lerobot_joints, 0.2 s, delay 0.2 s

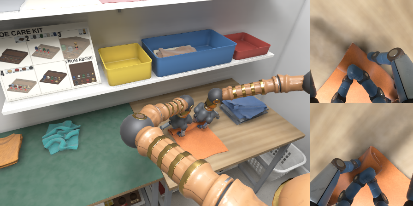R joints 22 85 -112 80 72 -57 -114, 823 -54 33, 29 5 -96, -96 0 -29, 13, tips 0 -16 180, 139 0 161, -1 17 181, 22 0 137. L joints 27 84 -111 83 71 -58 -116, 821 91 33, 29 -5 -96, 96 0 29, 42, tips 0 33 178, 139 0 161, 0 -28 181, 22 0 137. Torso joints 345. Base. Camera 79 498 920, 73 -26 -64, -33 -94 1
{"right_j1.pos": 22.5, "right_j2.pos": 84.8, "right_j3.pos": -111.9, "right_j4.pos": 80.5, "right_j5.pos": 72.5, "right_j6.pos": -57.1, "right_j7.pos": -113.9, "right_grip.pos": 7, "right_thumb_x.pos": 0.0, "right_thumb_y.pos": -15.7, "right_thumb_z.pos": 180.3, "right_index_x.pos": 139.3, "right_index_y.pos": -0.2, "right_index_z.pos": 161.0, "right_middle_x.pos": -0.9, "right_middle_y.pos": 16.8, "right_middle_z.pos": 180.9, "right_ring_x.pos": 22.4, "right_ring_y.pos": -0.2, "right_ring_z.pos": 137.3, "left_j1.pos": 26.8, "left_j2.pos": 83.8, "left_j3.pos": -110.7, "left_j4.pos": 82.6, "left_j5.pos": 70.9, "left_j6.pos": -57.8, "left_j7.pos": -116.1, "left_grip.pos": 21, "left_thumb_x.pos": 0.0, "left_thumb_y.pos": 32.8, "left_thumb_z.pos": 178.0, "left_index_x.pos": 139.4, "left_index_y.pos": 0.0, "left_index_z.pos": 161.3, "left_middle_x.pos": -0.3, "left_middle_y.pos": -28.3, "left_middle_z.pos": 180.5, "left_ring_x.pos": 22.4, "left_ring_y.pos": 0.1, "left_ring_z.pos": 137.4, "t1.pos": 344.5, "forward.pos": 0.0, "left.pos": 0.0, "turn_left.pos": 0.0}

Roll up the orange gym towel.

{"right_j1.pos": 22.5, "right_j2.pos": 84.7, "right_j3.pos": -111.9, "right_j4.pos": 80.5, "right_j5.pos": 72.4, "right_j6.pos": -57.1, "right_j7.pos": -113.9, "right_grip.pos": 0, "right_thumb_x.pos": 0.0, "right_thumb_y.pos": -12.4, "right_thumb_z.pos": 178.7, "right_index_x.pos": 138.9, "right_index_y.pos": -0.2, "right_index_z.pos": 161.3, "right_middle_x.pos": -0.4, "right_middle_y.pos": 13.4, "right_middle_z.pos": 178.8, "right_ring_x.pos": 22.3, "right_ring_y.pos": -0.2, "right_ring_z.pos": 137.7, "left_j1.pos": 26.8, "left_j2.pos": 83.8, "left_j3.pos": -110.7, "left_j4.pos": 82.6, "left_j5.pos": 70.9, "left_j6.pos": -57.8, "left_j7.pos": -116.1, "left_grip.pos": 26, "left_thumb_x.pos": 0.0, "left_thumb_y.pos": 37.1, "left_thumb_z.pos": 178.5, "left_index_x.pos": 139.3, "left_index_y.pos": 0.0, "left_index_z.pos": 161.2, "left_middle_x.pos": -0.3, "left_middle_y.pos": -33.2, "left_middle_z.pos": 179.5, "left_ring_x.pos": 22.6, "left_ring_y.pos": 0.2, "left_ring_z.pos": 137.1, "t1.pos": 344.5, "forward.pos": 0.2, "left.pos": -0.1, "turn_left.pos": 0.0}
